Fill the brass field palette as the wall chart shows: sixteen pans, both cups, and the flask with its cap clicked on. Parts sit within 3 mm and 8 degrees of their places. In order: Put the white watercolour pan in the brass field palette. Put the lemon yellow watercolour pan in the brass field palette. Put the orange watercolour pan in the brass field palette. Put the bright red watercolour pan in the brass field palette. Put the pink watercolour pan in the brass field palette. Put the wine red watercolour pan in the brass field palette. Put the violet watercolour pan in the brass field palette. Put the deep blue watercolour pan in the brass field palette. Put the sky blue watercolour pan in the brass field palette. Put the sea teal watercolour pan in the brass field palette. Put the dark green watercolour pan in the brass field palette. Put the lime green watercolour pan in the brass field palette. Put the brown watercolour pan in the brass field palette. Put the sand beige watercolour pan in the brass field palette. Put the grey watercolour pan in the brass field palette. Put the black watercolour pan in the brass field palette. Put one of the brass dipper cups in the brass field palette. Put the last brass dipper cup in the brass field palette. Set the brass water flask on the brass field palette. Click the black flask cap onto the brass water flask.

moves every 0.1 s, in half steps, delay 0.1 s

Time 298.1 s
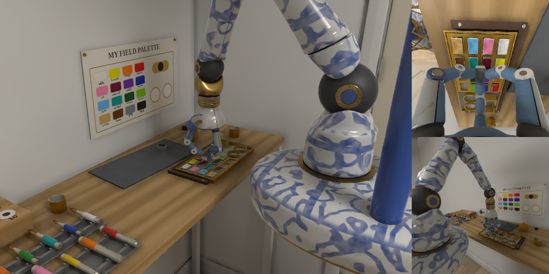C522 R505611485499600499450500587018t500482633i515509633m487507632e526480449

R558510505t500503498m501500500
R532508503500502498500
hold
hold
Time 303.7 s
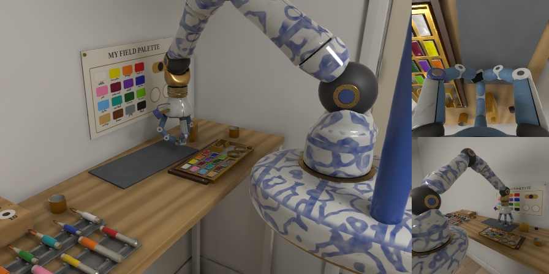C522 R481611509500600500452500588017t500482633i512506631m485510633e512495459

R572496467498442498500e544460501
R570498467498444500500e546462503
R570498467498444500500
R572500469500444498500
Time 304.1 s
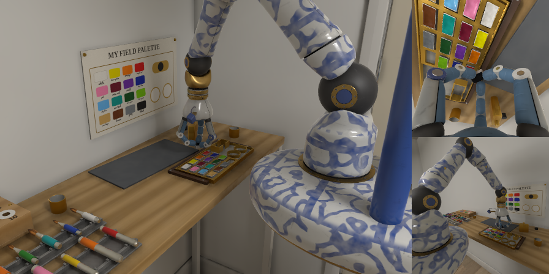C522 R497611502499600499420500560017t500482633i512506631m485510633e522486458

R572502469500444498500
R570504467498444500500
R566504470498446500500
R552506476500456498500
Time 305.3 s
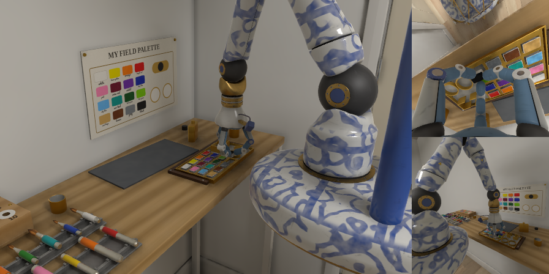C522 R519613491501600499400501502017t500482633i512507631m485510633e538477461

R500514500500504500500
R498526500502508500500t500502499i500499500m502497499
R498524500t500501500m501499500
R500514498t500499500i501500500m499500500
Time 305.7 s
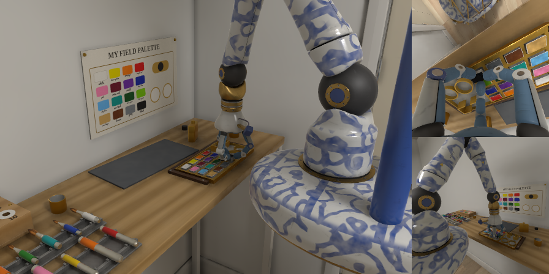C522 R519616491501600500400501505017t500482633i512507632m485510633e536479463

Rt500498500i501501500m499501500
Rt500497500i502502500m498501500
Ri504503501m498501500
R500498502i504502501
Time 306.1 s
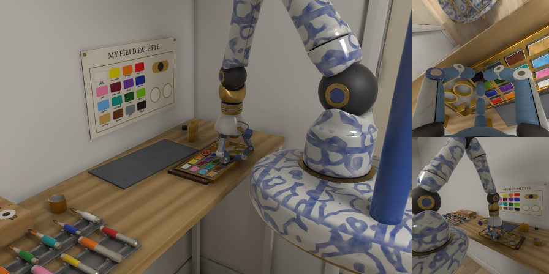C522 R519617491501600500400501506020t500480633i513508632m484510633e535480464

R500490502t500499499i505502500m498500499
R501482504i503501500
R503476519500502500500t500494499i507504500m494503499
R505474543500504500500t500493500i507504501m494504500
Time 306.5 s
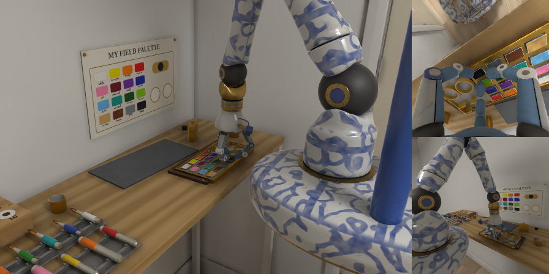C522 R519615492501600500400501506026t500479633i518510632m482510632e536479463

R509476572500508500500
R511480593500510500500
R512486603500512500500
R511490607500512500500m499500500
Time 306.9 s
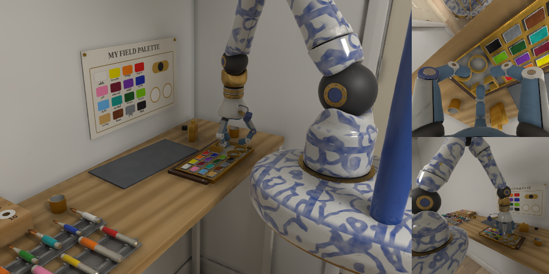C522 R521610508500600499401500512039t500472633i524514633m477514633e539479466

R511492607500512500500
R512494605502510500500e494534548
R512498603502510500500e492538547
R511502597502510500500
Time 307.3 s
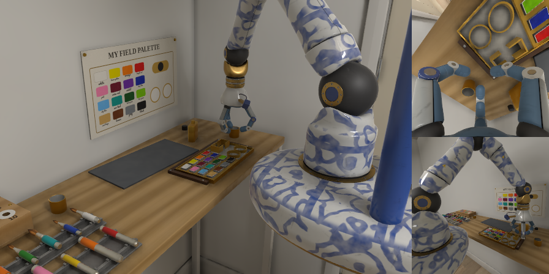C522 R523608532500600499402501520040t500472633i524514633m476514633e539486477

R510506579502510500500
R507508556
R503506529502504500500
hold
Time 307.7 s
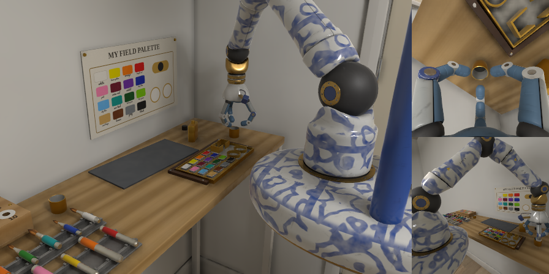C522 R525610547500600499403501526040t500472633i524514633m476514633e538494486

R500500500
hold
hold
R498506500
R498516500
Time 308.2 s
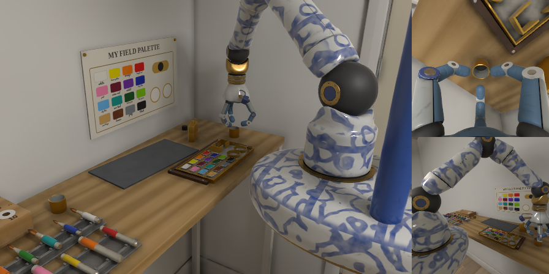C522 R525610547500600500404500527040t500472633i524514633m476514633e538495487

R498526500
R500528500
R500520500
R500508500
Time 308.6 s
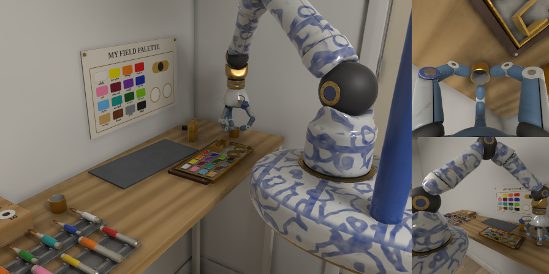C522 R525615547500600500404500527040t500472633i524514633m476514633e537497489

hold
Rt500503500i497498500m502499500
Rt500506500i495497500m504497500
hold
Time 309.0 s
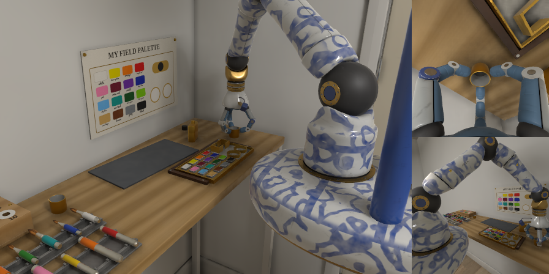C522 R525616547500600500404500527038t500473633i523513633m476514633e537498489

Rt500504500i495497500m504497500
Rt500499499i498499498m502499499
Rt500501498i495497497m505498497
R500498500
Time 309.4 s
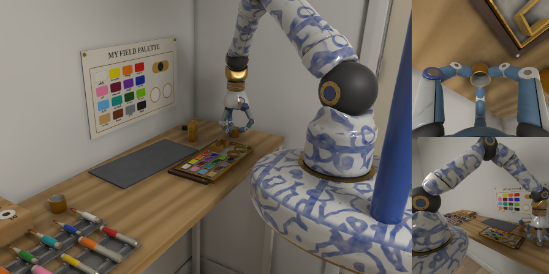C522 R525616547500600500404500527033t500475633i520512633m479512633e537498489

R500484500t500503498
R501470496m504498498
R499470480502500502500t500502499
R499476457503500507500
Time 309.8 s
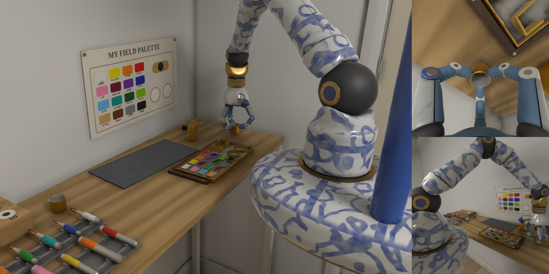C522 R525612547500600500404500527032t500476632i520511633m479512632e538496488

R497480431505498509500
R496484408505500509500
R494490398504500511500
R496494398506500511500
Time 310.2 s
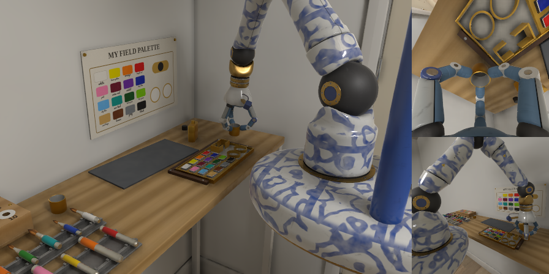C522 R524608530494600504404493526032t500476632i520511633m479512632e542485479

R497498402506500511500
R497502406504500511500
R496508422503500509500
R497510445501500504500
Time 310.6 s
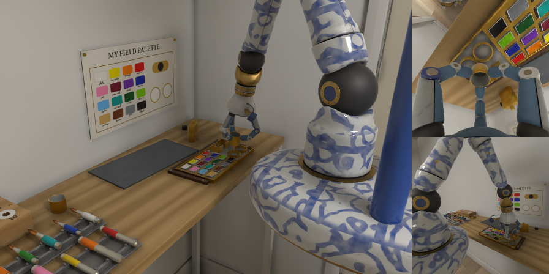C522 R523608510485599509405484526032t500476632i520511633m479512632e548476469

R498508473500500502500
hold
R500500500
hold
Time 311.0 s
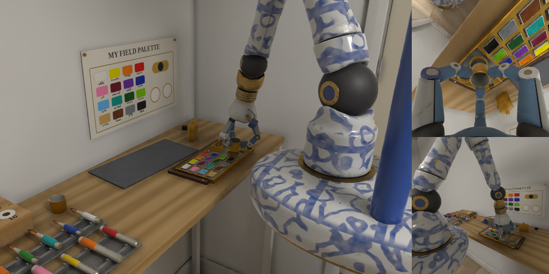C522 R523610504484598510405482526032t500476632i520511633m479512632e550475468

R500500500
R502510500500498502500
R500520500499498504500
R500518500
R500510500
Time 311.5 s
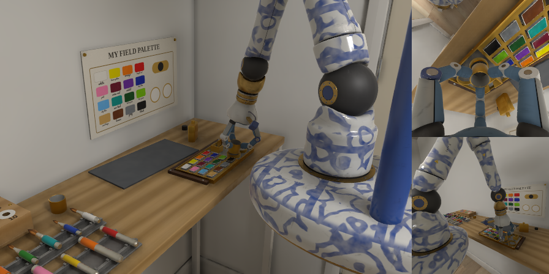C522 R523612504483598509405481525032t500476632i520511633m479512632e552476471

R503504496
R505502497
R502502500497500495500
R498504502492500489500t500501500i497498498m503498499
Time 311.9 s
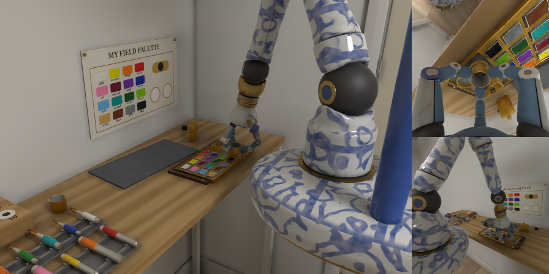C522 R523614504482598509405481525032t500476632i520511633m479512632e552477473

R493506503487500480500i499499500m501499500e419516473
R491506505486500473500t500499500i501500500m499500500
R493502503491500480500t500499500i501501500m499501500
Rt500498500i502501500m498501500
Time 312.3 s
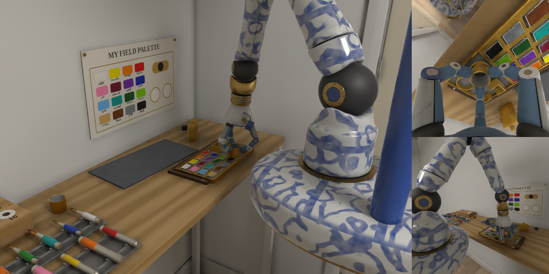C522 R522615504495600501404495526033t500475632i521512633m478512633e538480468

Rt500498500
R500498500m499501500
R498484500i502501500m499501500
R498466498
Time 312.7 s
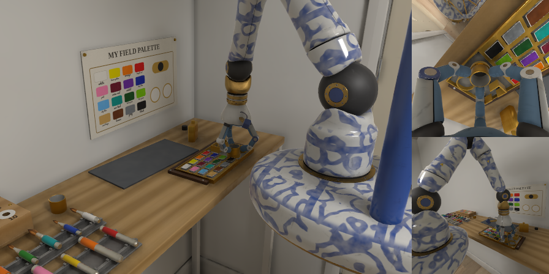C522 R522615505499600499403499526037t500473632i523513633m477513633e536481467

R484456487500504500500
R466458474500506500500
R436462455500510498500m500501500
R415466438500514498500i500501499
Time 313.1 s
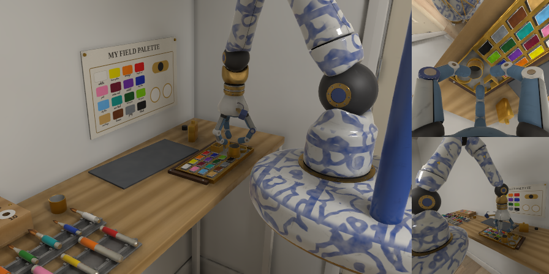C522 R518607502498600500404499528039t500472632i524513633m476513633e537477460

R402474430500518500500
R400482427500518500500
R398488427498518500500
R398490427498518502500
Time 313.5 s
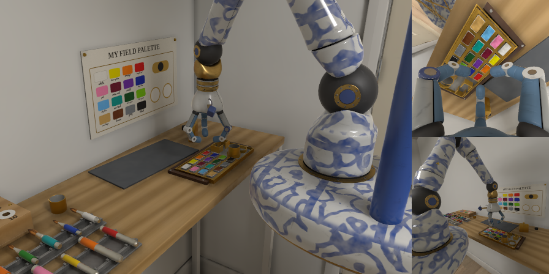C522 R499601488500600500408500540039t500472632i524514632m476514633e532476447

R400492427500516502500
R400494427500516502500
R401498425498518500500
R399500425498518500500
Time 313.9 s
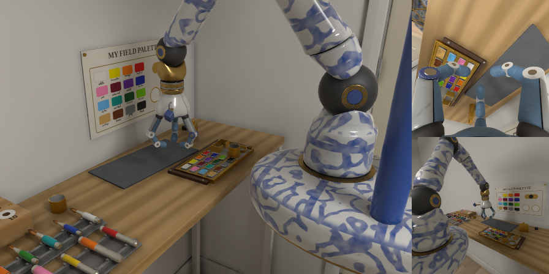C522 R477599472500600500414500551039t500472632i524514632m476514633e523479438

R400502427500518502500e453538454
R400504427500518502500
R400506427500516502500
R400508429500516502500
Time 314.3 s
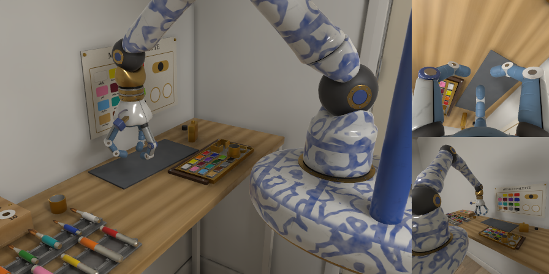C522 R455599456501600500422501562039t500472632i524514632m476514633e513488428

R400512427500518502500
R400518427500518502500
R404524432500516502500
R411530437500514502500
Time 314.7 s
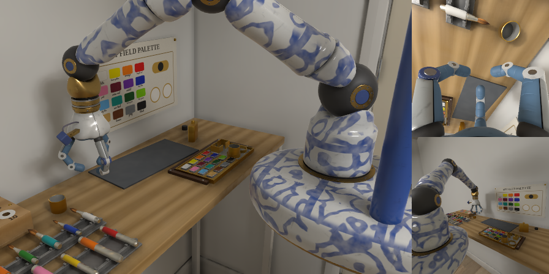C522 R433602440501600500430500572039t500472632i524514632m476514633e502502421

R433536453498512502500
R456536471498508502500
R478524488
hold
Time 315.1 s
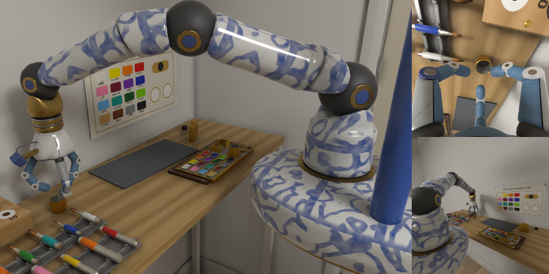C522 R418609429502600500437501578039t500472632i524514632m476514633e493520419

hold
R502498502500500502500
hold
hold
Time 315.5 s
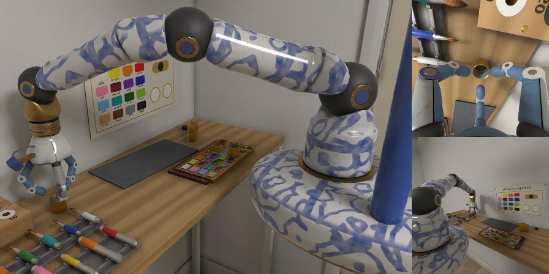C522 R417610429501600500437501578039t500472632i524514632m476514633e493521419

hold
hold
R500508502
R500518502
R500526500
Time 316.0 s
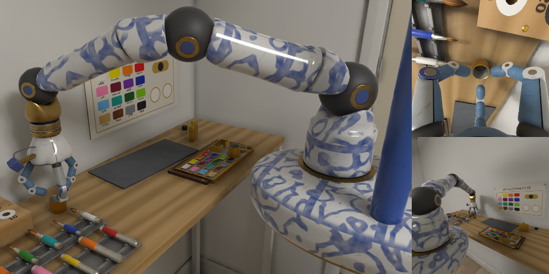C522 R417611429500600500437500578039t500472632i524514632m476514633e493521419

R500528500
R500518500
R500508500t500503500i498499500m502498500
Rt500505500i496497500m504497500
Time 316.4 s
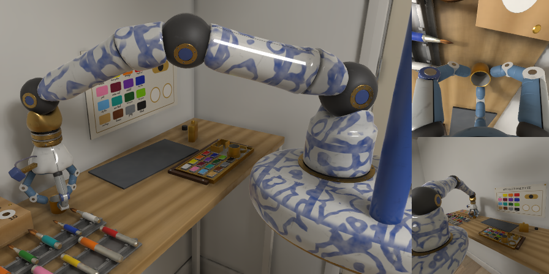C522 R417616429500600500437500578039t500472632i524514632m476514633e492524419

Rm504497500
Rt500504500i496497500m505497500
Rt500499500i499499500m502499499
Rt500501498i496498497m504498497
R500498500m505498497
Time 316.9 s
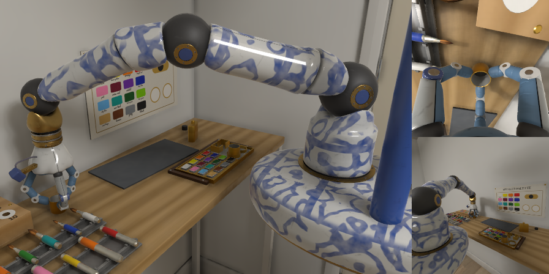C522 R417616429500600500437500578032t500476633i521512633m479512634e492524419

R500484500m504498497
R500468502t500502499
R500450502
R507442505
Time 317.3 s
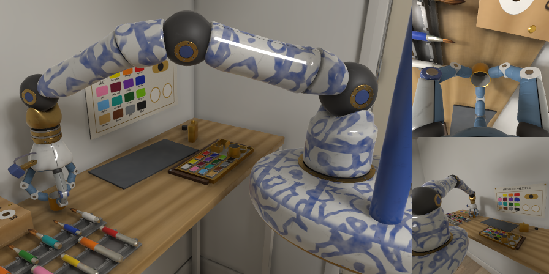C522 R417613429500600500437500578032t500476632i521512632m480511632e492522419

R540454529502500500500i497498499e528436492
R572472556504500503500e541414494
R590482569e550410506
R594488572502500502500e548420516
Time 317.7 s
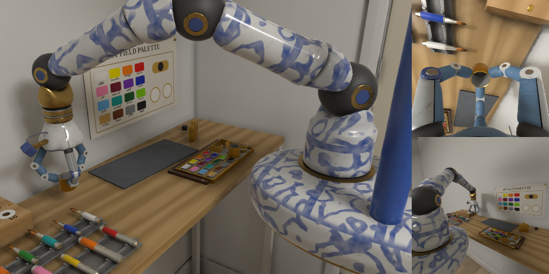C522 R425604435499600501437499578032t500476632i521511632m480511632e498508418

R594492572504500503500
R595494574504500503500
R595494574504500503500
R595494574502500502500
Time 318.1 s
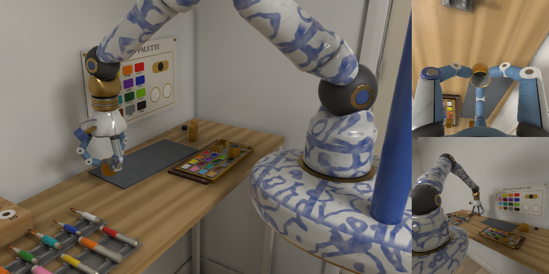C522 R445602451496600502437495578032t500476632i521511632m480511632e509492423

R596494572502500502500
R594496572504500503500i496499498m503498499
R592498573504500503500
R594500574504500503500
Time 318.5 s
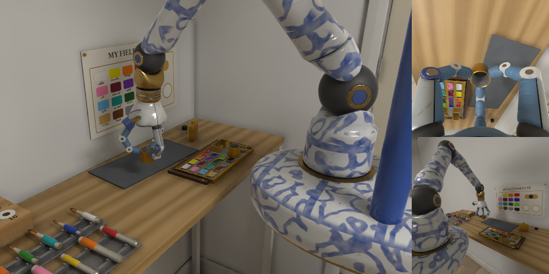C522 R466601466492600504437492578032t500476632i521511632m480511632e519482431

R595500574
R594500572502500502500
R594500572504500503500
R595502574504502503500e538486541
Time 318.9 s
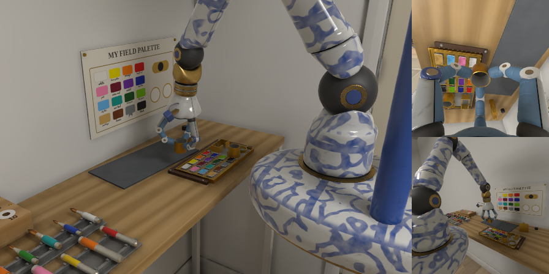C522 R486601482490599505438489577032t500476632i521512632m479511632e529476442

R594504572502502502500
R592504571502500502500
R594504574504500503500
R594506572504500503500
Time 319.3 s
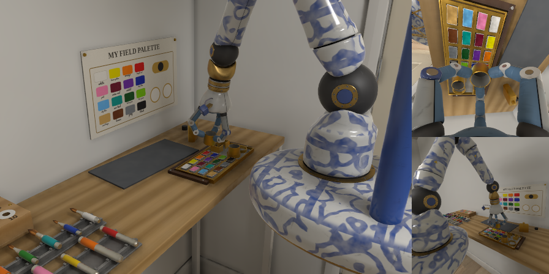C522 R507601498487599507438486577032t500476632i521512632m479511632e538474452

R592508569504500503500
R585514564504500503500
R553532539
R518544513
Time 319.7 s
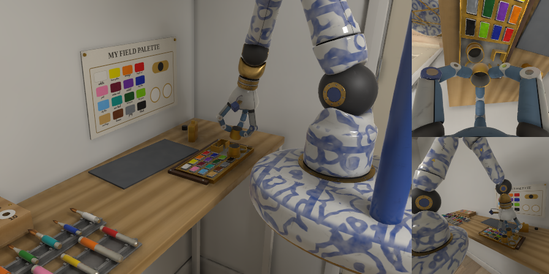C522 R526603512484598509439483577032t500476632i521512632m479511632e548474463

R502532502
hold
hold
hold
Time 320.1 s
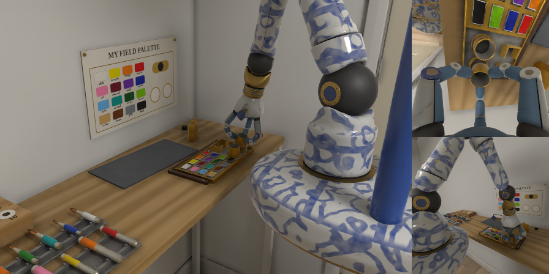C522 R529610514484598510439483577032t500476632i521512632m479511632e548477470

R498512500
R500522500498502500500
R500518502
R500508500
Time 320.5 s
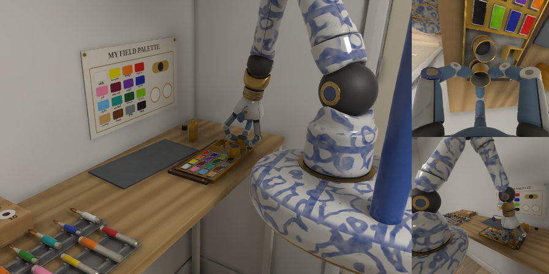C522 R529612514484598509439483577032t500476632i521512632m479511632e548479472

R502502498i497497498m503497498
R505502497
R502504498497500495500
R498506502494500489500i498499499m503499499
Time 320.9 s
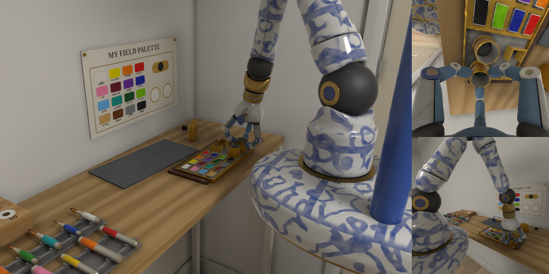C522 R529614514484598509439483578032t500476632i521511631m479511632e548479473

R493508503487500480500t500501500i499500500m501500500
R491506505484500473500t500499500i500501500m499500500e410532478
R495502503491500480500t500498500i501501500m498500500e436524482
Rt500497500i502501500m498501500
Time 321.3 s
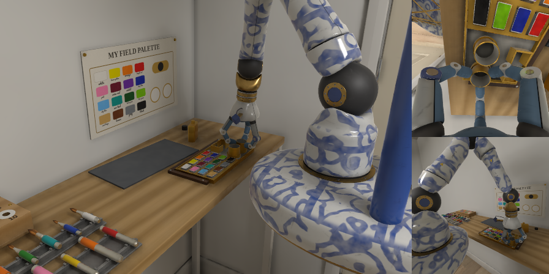C522 R528615514497600500438498578033t500475632i521512632m479511632e534484471

Rt500498500
R500496500m499501500
R498482500
R498466502500498500500t500498500i502501500m498502500
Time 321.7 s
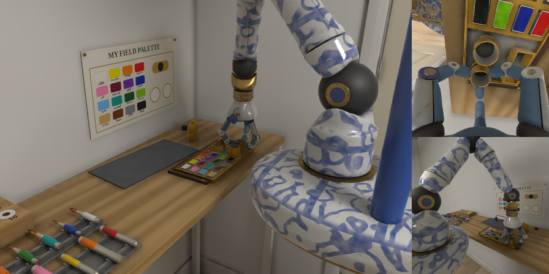C522 R528615514501600500438501579037t500473632i523513632m477512632e532485469

R484460510500492500500t500496500i504503500m496503500
R464458521500482500500m496503500
R439462539500470500500i503502501
R416466553500458500500
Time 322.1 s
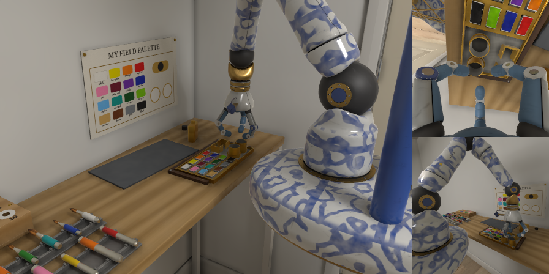C522 R524607517500600500433500574044t500469632i526515632m474514633e532482465

R405476560500452500500
R403482559500452500500t500500501
R405486560500452502500
R408492558500454502500
